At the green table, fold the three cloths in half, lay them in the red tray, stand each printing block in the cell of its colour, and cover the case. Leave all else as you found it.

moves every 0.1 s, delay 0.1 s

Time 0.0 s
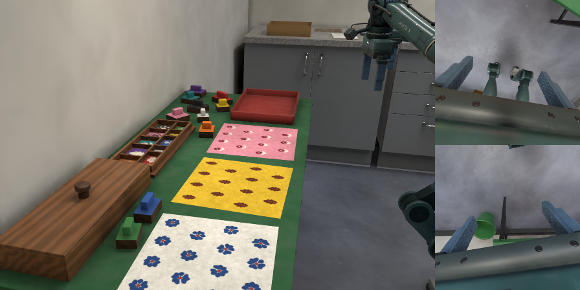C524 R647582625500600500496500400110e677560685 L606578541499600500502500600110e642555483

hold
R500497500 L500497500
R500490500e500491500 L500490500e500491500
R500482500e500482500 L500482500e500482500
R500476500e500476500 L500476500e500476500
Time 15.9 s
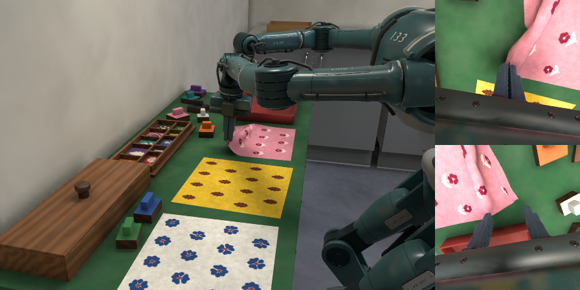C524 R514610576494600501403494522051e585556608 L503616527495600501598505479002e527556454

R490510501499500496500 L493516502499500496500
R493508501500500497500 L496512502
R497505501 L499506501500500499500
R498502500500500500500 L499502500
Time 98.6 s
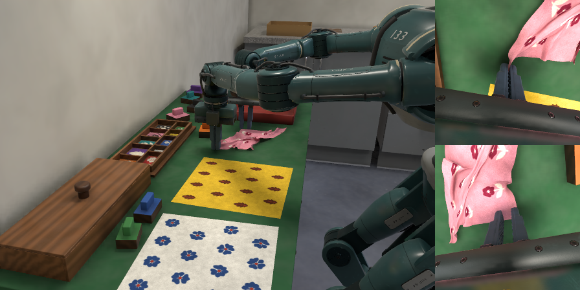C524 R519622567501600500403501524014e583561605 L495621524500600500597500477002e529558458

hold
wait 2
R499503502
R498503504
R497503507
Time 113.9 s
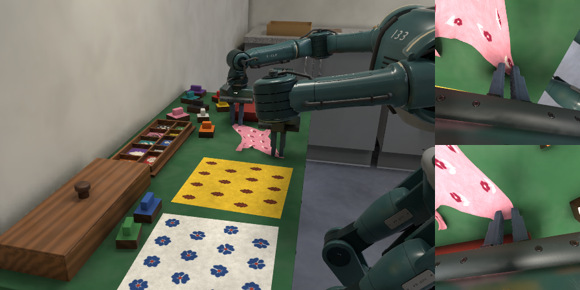C524 R513624582500600500403500524014e583561605 L538624519499600501597501477011e526560445

R500486500 L499486500
R500480499500500501512 L497481502500500500511
R502482498 L494483504
R505486497500500500511 L491486506499500500513e500489507
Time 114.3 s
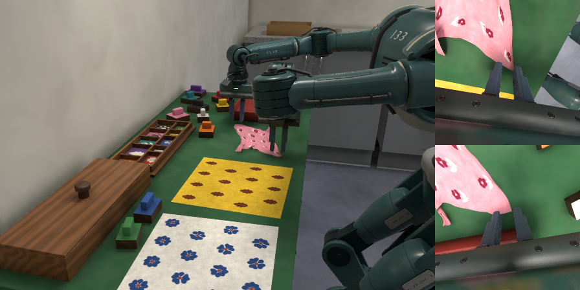C524 R513619581500600500403500524026e583559606 L538619519500600501597500477024e525557445

R508488495 L489487509e500488507
R511488494500500500513 L487489511500500500514
R515490492 L483490514
R517492491500500500509 L480492516500500500509
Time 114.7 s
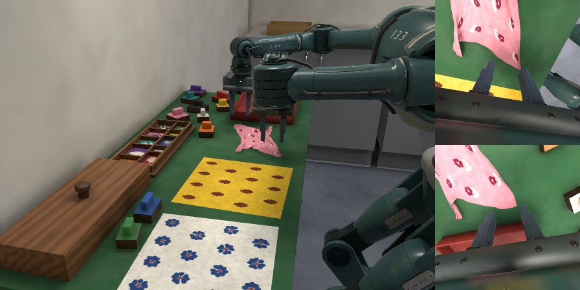C524 R516613580500600500403500524046e585557608 L534613522500600500597500477046e525553448

R516495492 L481495516
R514497494500500499500 L484498513
R508499496 L491499507
L497500503
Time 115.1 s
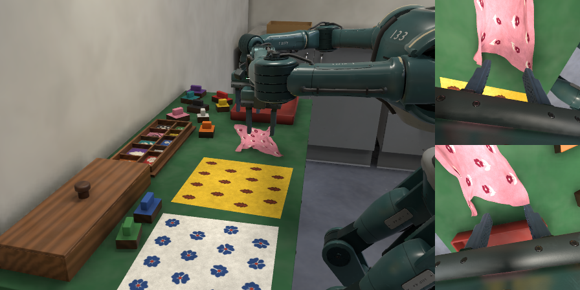C524 R522610576500600500403500524055e589556610 L526611528500600500597500477055e527552453

hold
hold
R503500504 L500501508500500500504
R505499509 L500501516
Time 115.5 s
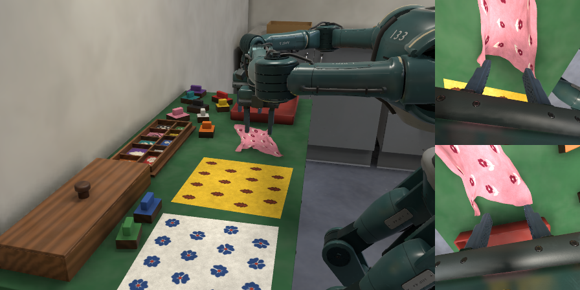C524 R523610576500600500403500524055e589556610 L525611529500600500597500477056e527552454

R507499514 L501503523
R508498515 L501505525
R508497514 L501507522
R506497511 L501508517
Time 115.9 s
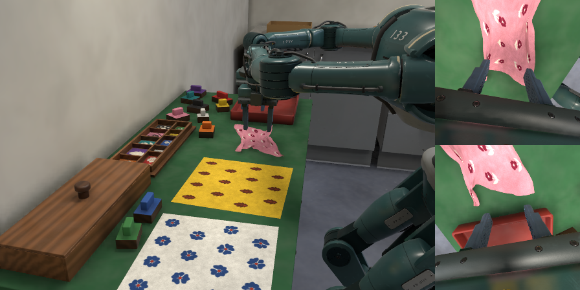C524 R526609582500600500403500524055e594555613 L525612539500600499597500477059e530553463

R505497509 L500511512501500500503
R504497508 L500514508
R503497506 L501519504500500501496
R502497504 L501523502
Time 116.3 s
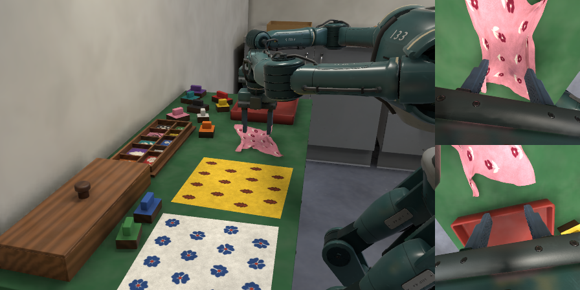C524 R528608585500600500403500524055e597555614 L525617543500600500597500477061e533556468

L500520501e503508502
L500515500e501504501
L500508500
hold
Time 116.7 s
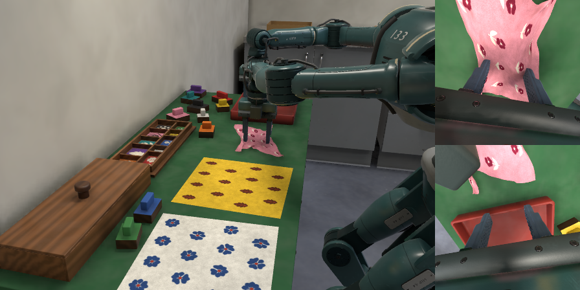C524 R529608586500600500403500524055e598554615 L526624543499600500597501477058e534559470

L500506500500500499500
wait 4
R500502501
hold
R499501501
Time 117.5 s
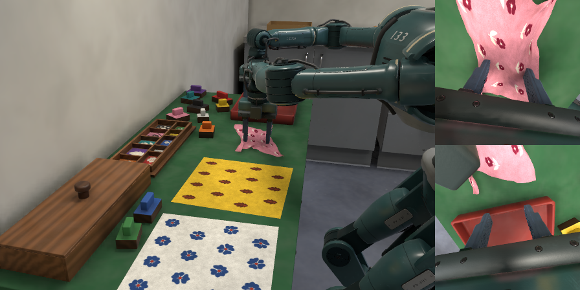C524 R529608586500600500403500524055e598555615 L526624543499600500597501477058e534559470

hold
hold
L500506500500500499507
hold
hold
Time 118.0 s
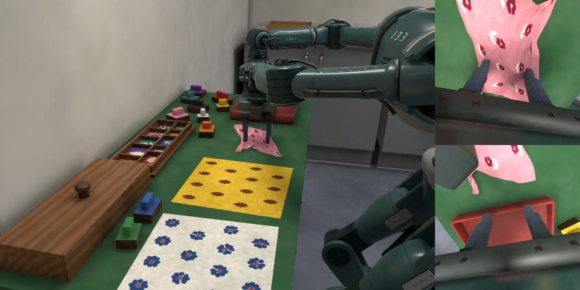C524 R529608586500600500403500524055e598555615 L526624543499600500597501477058e534559470

hold
L498506500500500499507
hold
hold
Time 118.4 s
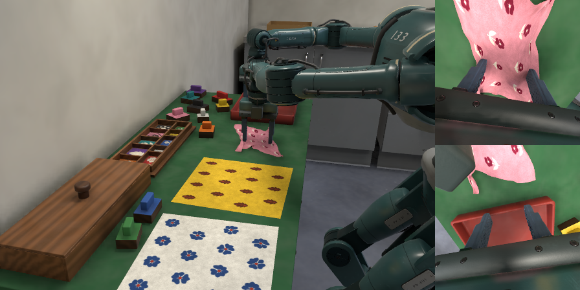C524 R529608586500600500403500524055e598555615 L526624543499600500597501477070e534559470

hold
L497506500500500499508
hold
hold
